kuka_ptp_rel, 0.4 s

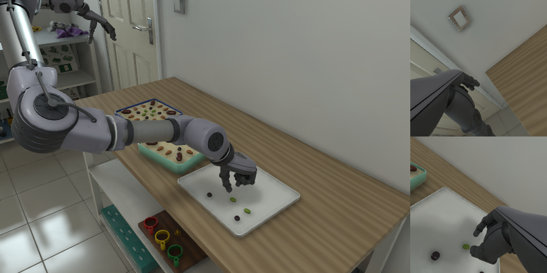R joints -18 54 92 46 -36 11, 407 -573 62, 0 1 -100, 100 -10 0, 9, tips 15 29 124, 22 63 126, 5 43 74, -11 40 66, -27 38 60. L joints -15 71 124 44 -57 39, 454 443 251, 0 0 -100, -100 0 0, 96, tips 15 12 123, 26 -105 124, 5 -106 125, -16 -106 122, -40 -102 103. Torso joints 697. Base. Camera -62 -1054 613, 52 69 -51, 80 -60 1

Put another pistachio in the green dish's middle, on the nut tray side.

R: PTP_REL {A1 0.54, A2 -0.47, A3 -0.43, A4 -0.53, A5 -0.69, A6 0.39}
L: PTP_REL {A1 -0.14, A2 0.29, A3 -0.03, A4 0.05, A5 0.23, A6 0.17}
